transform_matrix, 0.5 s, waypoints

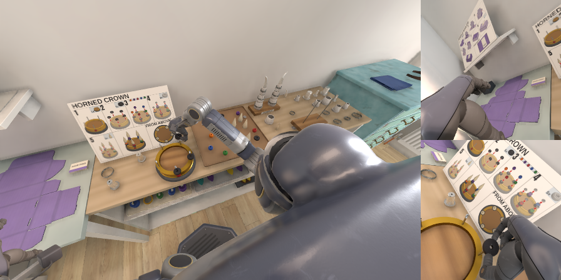R 522 -180 117, -3 10 -99, 96 27 0, 16, tips 17 25 107, 17 67 107, 6 45 63, -10 43 56, -22 42 51. L 400 329 202, 54 17 -83, -79 -24 -56, 96, tips 15 12 123, 21 -106 124, 4 -106 125, -13 -107 122, -28 -104 102. Base. Head -37 52. Camera 93 -46 634, 50 -37 -78, -60 -80 0
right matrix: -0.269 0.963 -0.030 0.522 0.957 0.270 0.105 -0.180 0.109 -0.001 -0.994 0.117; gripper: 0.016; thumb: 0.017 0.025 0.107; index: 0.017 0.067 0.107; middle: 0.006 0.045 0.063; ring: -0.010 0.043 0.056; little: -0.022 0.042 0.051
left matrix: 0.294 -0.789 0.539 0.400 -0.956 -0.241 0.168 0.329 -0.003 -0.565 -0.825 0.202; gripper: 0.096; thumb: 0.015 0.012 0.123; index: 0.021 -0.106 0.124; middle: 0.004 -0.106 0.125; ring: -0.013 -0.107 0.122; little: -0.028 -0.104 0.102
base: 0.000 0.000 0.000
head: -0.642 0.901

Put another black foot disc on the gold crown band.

right matrix: -0.265 0.964 -0.030 0.522 0.957 0.267 0.112 -0.180 0.116 0.000 -0.993 0.111; gripper: 0.001; thumb: 0.018 0.030 0.104; index: 0.018 0.061 0.105
left matrix: 0.294 -0.789 0.539 0.400 -0.956 -0.241 0.168 0.330 -0.003 -0.565 -0.825 0.201
